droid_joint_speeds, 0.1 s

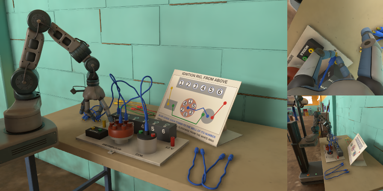R joints -56 87 12 129 0 39 -36, 407 -18 63, 0 -1 -100, 100 8 0, 8, tips 0 -12 157, 105 0 152, 0 14 158, -105 0 152. Torso joints 576. Base. Camera -398 -1075 529, 71 65 -27, 67 -74 -2

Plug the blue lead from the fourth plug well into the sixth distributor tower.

[0.01, 0.07, -0.19, 0.03, -0.01, 0.15, -0.01, 1.00, 0.000, 0.000, 0.000, -0.032, 0.000, 0.001, 0.000, 0.000, 0.000, 0.011, 0.000, 0.011, 0.000, 0.000, 0.000, 0.00]
